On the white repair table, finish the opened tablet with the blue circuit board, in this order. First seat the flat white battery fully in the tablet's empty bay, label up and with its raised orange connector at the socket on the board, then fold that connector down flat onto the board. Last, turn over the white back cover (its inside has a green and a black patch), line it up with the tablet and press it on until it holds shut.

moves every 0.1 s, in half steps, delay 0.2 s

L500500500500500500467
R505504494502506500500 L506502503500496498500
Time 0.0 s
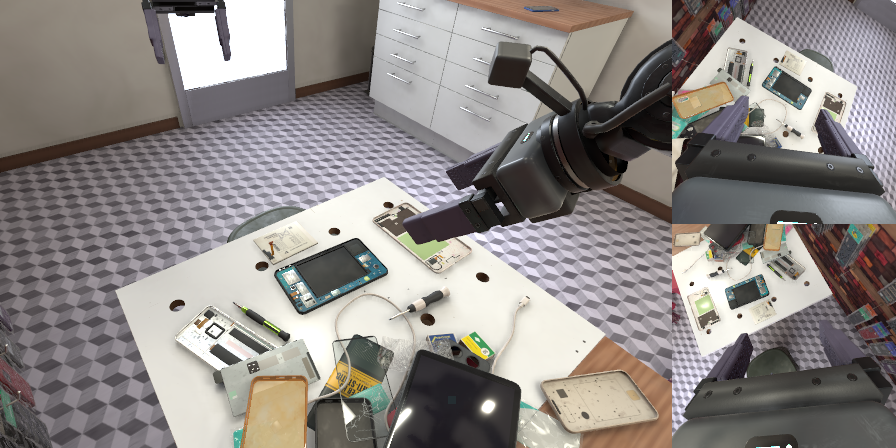C541 R443555411520579441406498466094e475469503 L527562330449574544559492581094e630477302

R513510487504514498500 L515504510499488494460
R529524477510526497500 L534508520498474486460
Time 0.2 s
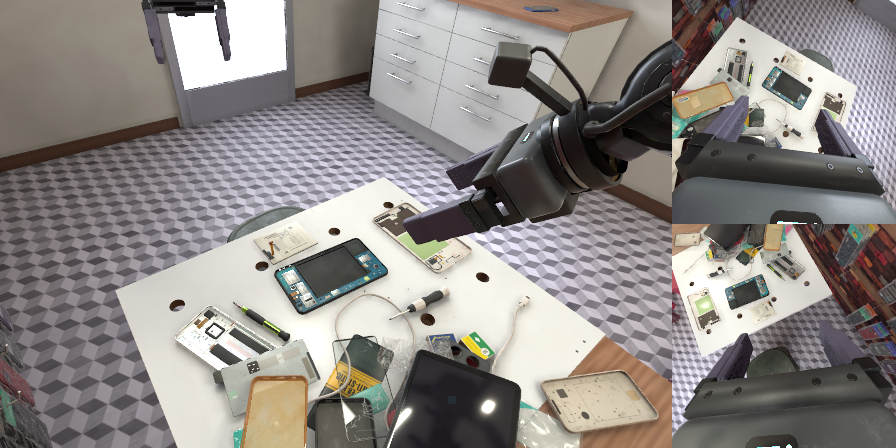C541 R443555411519579441406498467094e475469503 L527562330449574544558492581094e630477302

R540534462515542496500 L551512530496460479460
R551540453517552496500 L563514535496450477460
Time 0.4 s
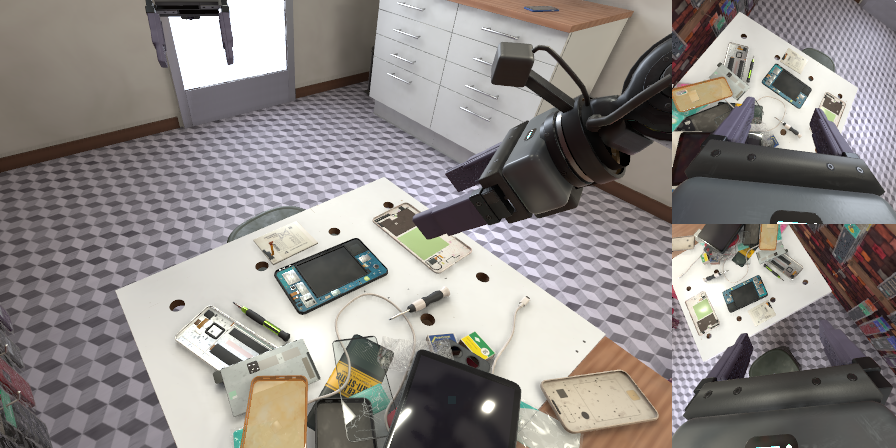C541 R445556409516580442404500473094e475470504 L530563331449576540552491585072e632477302

R556544452514556498500 L566516537494444477500
R556544450512560497500 L568516540494442479500
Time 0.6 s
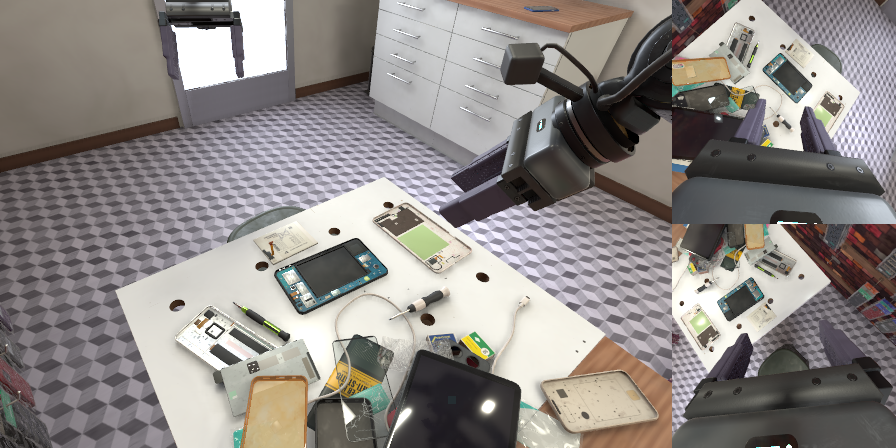C541 R450561404507583445400503491094e477473503 L536564335449581530536488593043e637477303

R556544450510562499500 L568514540494442483500
R556544450508560501500 L568514538491442487500
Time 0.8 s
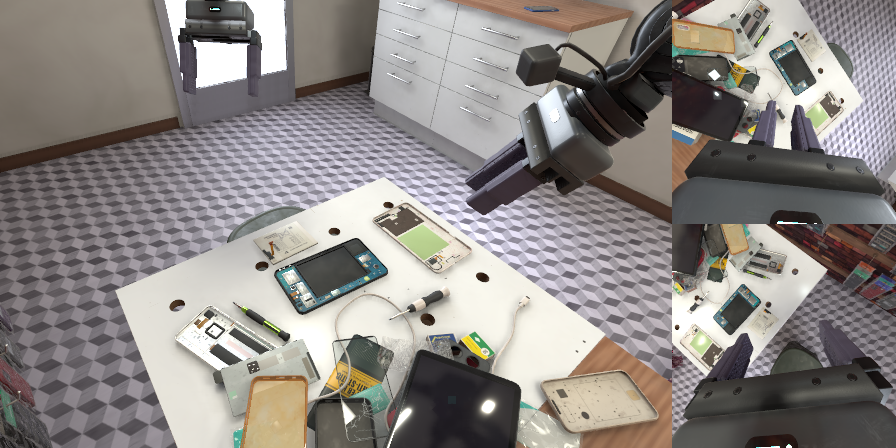C541 R456566399496586450401504514094e480478502 L543566339451586517514488598024e643476304

R556544452506560503500 L568514538491440489500
R549538457504554502500 L561512535493446493500
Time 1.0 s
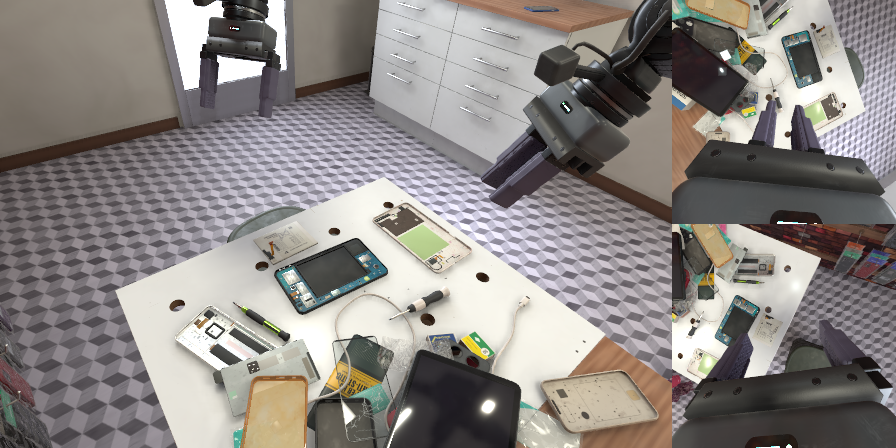C541 R462571393485588455407503537094e483485498 L551567343454589504491491599024e647477307

R540530466500544504500 L549510528492458497500
R531526471499538506500 L540508522492464499500
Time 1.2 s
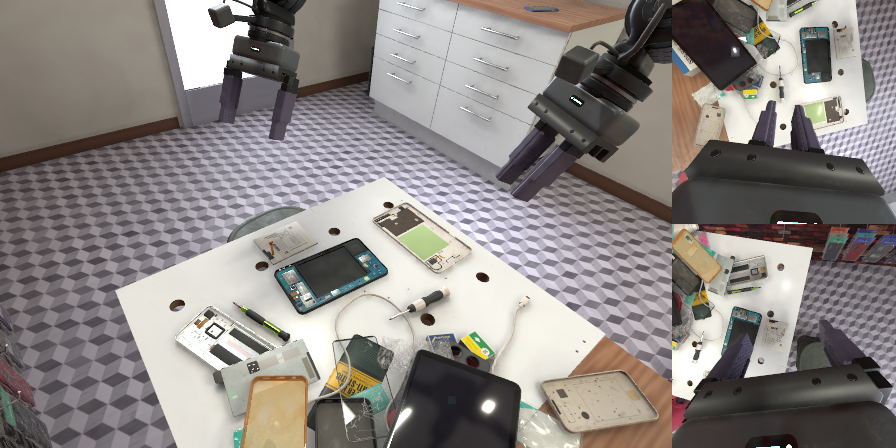C541 R468575388475589461418502557094e487492492 L559569348458590492468494595024e651479310

R529524477500532504500 L536506520494468499500
R522516480498524504500 L531506513494474499500
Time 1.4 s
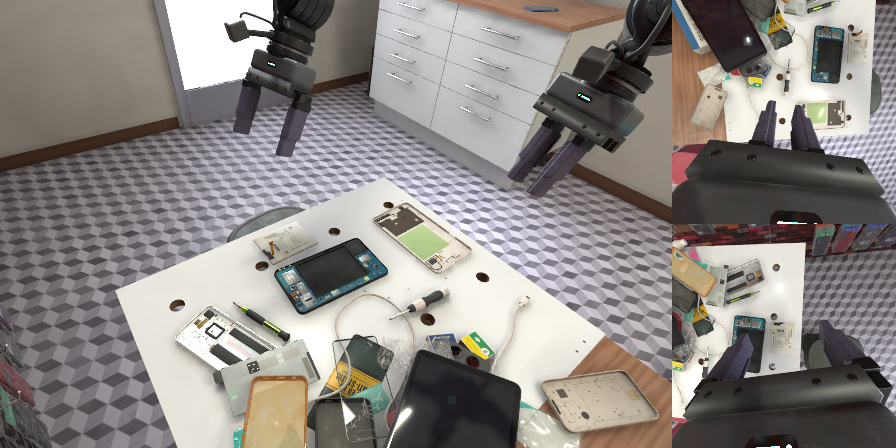C541 R472578384468588466428501569094e491497487 L564570351461590483454497589024e654482314

R513510487500516502500 L517504508496482500500
L506502503
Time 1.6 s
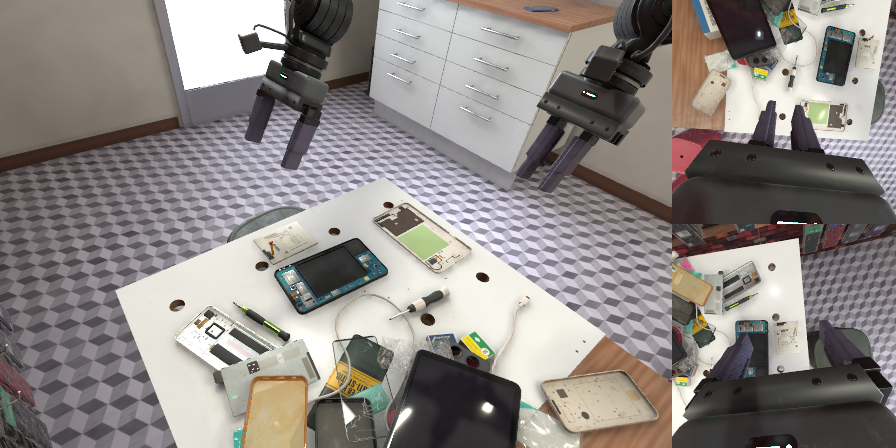C541 R476581381463588469436500577094e494500483 L568571353464590477444499583024e654486317

R500500496
hold
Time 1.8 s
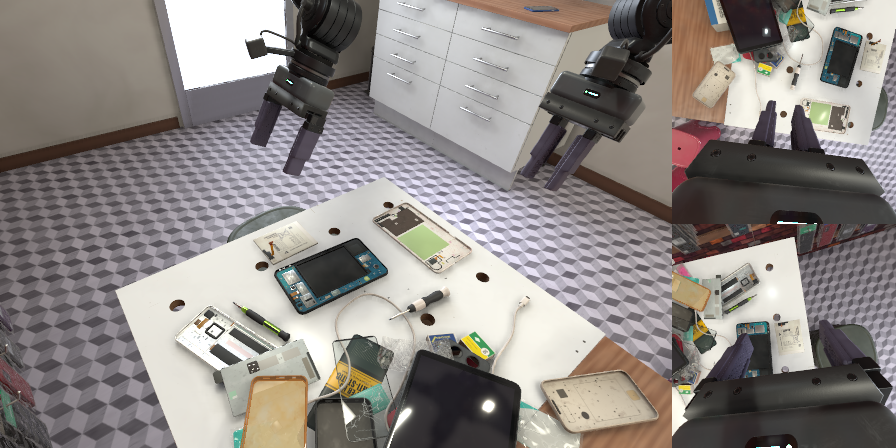C541 R477582381461588471440500580094e496502481 L570571354465590474440499580024e653489319

hold
hold
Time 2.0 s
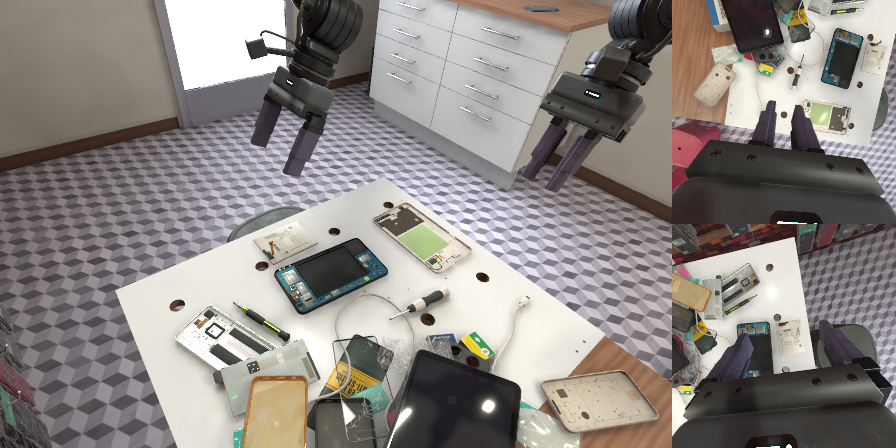C541 R477582380461588471440500580094e496502480 L570571354465590474440500580024e653489319

hold
R500506500e502508502 L500506500e494508497
R500518500e502518502 L500518500e494518497
R502530500e500530502 L498528500e498530500
